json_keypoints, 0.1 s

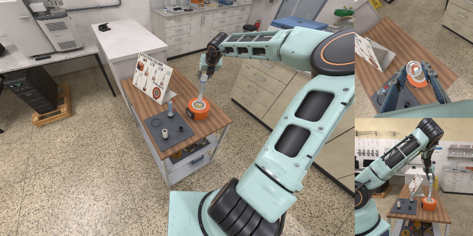R 700 -6 326, 56 1 -83, 2 -100 0, 43. Camera -2 137 765, 65 2 -76, 2 -100 0
{"arm": {"points": [633.4, -6.7, 425.4, 699.6, 25.8, 325.7, 700.8, -36.9, 325.8]}}

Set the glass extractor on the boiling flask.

{"arm": {"points": [632.5, -6.2, 425.7, 699.0, 21.5, 326.1, 699.9, -31.6, 326.2]}}
